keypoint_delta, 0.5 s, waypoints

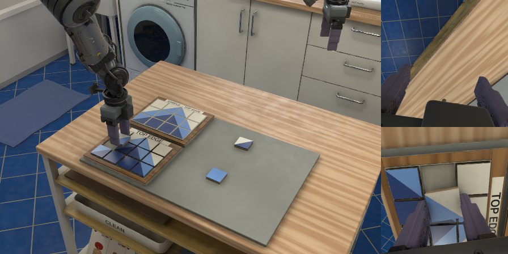R -209 786 1033, 0 100 -1, 43 1 90, 44. L 442 596 1292, 0 100 0, -4 0 -100, 94. Base. Camera 849, 0 59 81, 100 0 0

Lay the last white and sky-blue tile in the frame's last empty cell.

R473503509497499507504499493 L500500500 B500500500
